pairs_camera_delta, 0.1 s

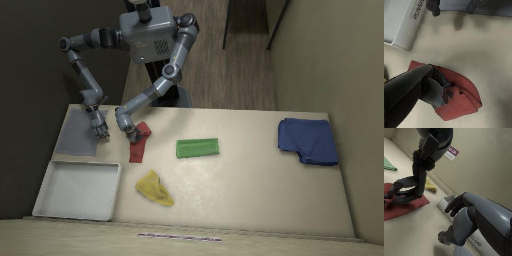R -507 20 1189, 16 68 72, 27 67 -69, 49, tips 16 14 123, 27 80 125, 6 80 125, -16 80 121. L -331 27 1256, 39 -14 91, 46 -83 -32, 0, tips 18 -44 121, 25 -60 125, 6 -57 125, -13 -50 121. Base. Camera 1196, -4 -39 -92

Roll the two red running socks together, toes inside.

R: position x=+0 y=+0 z=+0 grip=+1 thumb thumb_x=+0 thumb_y=+0 thumb_z=+0 index index_x=+0 index_y=+0 index_z=+0 middle middle_x=+0 middle_y=+0 middle_z=+0 ring ring_x=+0 ring_y=+0 ring_z=+0 | L: position x=-2 y=+2 z=+0 rotation rx=-0.6 ry=-0.3 rz=+0.1 thumb thumb_x=+4 thumb_y=-28 thumb_z=-16 index index_x=-2 index_y=+24 index_z=-10 middle middle_x=+0 middle_y=+12 middle_z=-6 ring ring_x=+0 ring_y=+0 ring_z=+0 | base forward=+0 left=+0 turn_left=+0.0
